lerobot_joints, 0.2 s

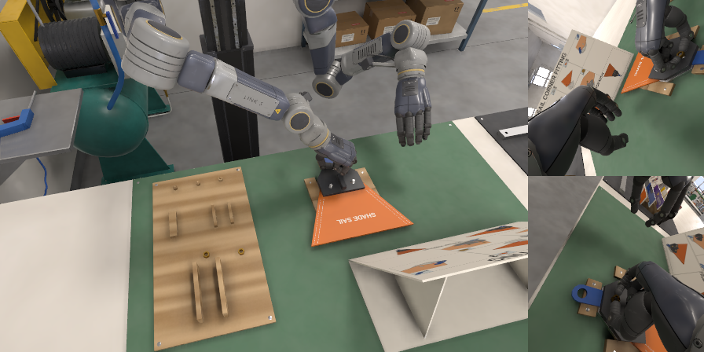R joints -13 98 -127 78 97 -20 17, 397 203 15, 0 0 -100, 24 97 0, 3, tips 17 34 106, 19 59 108, 6 45 62, -10 43 56, -22 42 51. L joints 89 20 -43 120 54 -92 -57, 400 378 96, 33 18 -93, -83 52 -20, 30, tips 15 -24 125, 21 -69 126, 4 -69 125, -12 -70 122, -27 -72 109. Torso joints 628. Base. Camera 909 -79 699, -61 11 -78, 22 98 -3
{"right_j1.pos": -13.0, "right_j2.pos": 98.4, "right_j3.pos": -127.0, "right_j4.pos": 78.2, "right_j5.pos": 96.7, "right_j6.pos": -20.1, "right_j7.pos": 16.8, "right_grip.pos": 3, "right_thumb_x.pos": 16.9, "right_thumb_y.pos": 34.2, "right_thumb_z.pos": 106.0, "right_index_x.pos": 18.6, "right_index_y.pos": 59.0, "right_index_z.pos": 107.5, "right_middle_x.pos": 6.1, "right_middle_y.pos": 45.1, "right_middle_z.pos": 62.3, "right_ring_x.pos": -9.8, "right_ring_y.pos": 42.8, "right_ring_z.pos": 56.0, "right_little_x.pos": -21.9, "right_little_y.pos": 41.8, "right_little_z.pos": 50.6, "left_j1.pos": 88.6, "left_j2.pos": 20.0, "left_j3.pos": -42.8, "left_j4.pos": 119.8, "left_j5.pos": 53.8, "left_j6.pos": -91.9, "left_j7.pos": -56.6, "left_grip.pos": 31, "left_thumb_x.pos": 14.6, "left_thumb_y.pos": -24.1, "left_thumb_z.pos": 124.8, "left_index_x.pos": 21.0, "left_index_y.pos": -69.2, "left_index_z.pos": 125.9, "left_middle_x.pos": 4.1, "left_middle_y.pos": -69.4, "left_middle_z.pos": 125.4, "left_ring_x.pos": -12.4, "left_ring_y.pos": -69.9, "left_ring_z.pos": 121.7, "left_little_x.pos": -27.1, "left_little_y.pos": -72.3, "left_little_z.pos": 109.2, "t1.pos": 628.0, "forward.pos": 0.0, "left.pos": 0.0, "turn_left.pos": 0.0}

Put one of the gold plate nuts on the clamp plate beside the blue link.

{"right_j1.pos": -8.0, "right_j2.pos": 90.0, "right_j3.pos": -114.1, "right_j4.pos": 74.6, "right_j5.pos": 101.9, "right_j6.pos": -30.2, "right_j7.pos": -8.1, "right_grip.pos": 8, "right_thumb_x.pos": 16.5, "right_thumb_y.pos": 30.2, "right_thumb_z.pos": 106.4, "right_index_x.pos": 17.7, "right_index_y.pos": 63.1, "right_index_z.pos": 107.5, "right_middle_x.pos": 6.1, "right_middle_y.pos": 44.3, "right_middle_z.pos": 63.1, "right_ring_x.pos": -9.9, "right_ring_y.pos": 43.0, "right_ring_z.pos": 56.0, "right_little_x.pos": -21.5, "right_little_y.pos": 41.9, "right_little_z.pos": 50.5, "left_j1.pos": 88.3, "left_j2.pos": 20.9, "left_j3.pos": -42.5, "left_j4.pos": 120.1, "left_j5.pos": 54.4, "left_j6.pos": -92.3, "left_j7.pos": -55.6, "left_grip.pos": 31, "left_thumb_x.pos": 14.8, "left_thumb_y.pos": -24.0, "left_thumb_z.pos": 124.8, "left_index_x.pos": 21.0, "left_index_y.pos": -69.0, "left_index_z.pos": 125.8, "left_middle_x.pos": 4.1, "left_middle_y.pos": -69.1, "left_middle_z.pos": 125.6, "left_ring_x.pos": -12.5, "left_ring_y.pos": -69.9, "left_ring_z.pos": 121.7, "left_little_x.pos": -27.1, "left_little_y.pos": -72.2, "left_little_z.pos": 109.2, "t1.pos": 623.5, "forward.pos": 0.0, "left.pos": 0.0, "turn_left.pos": 0.0}
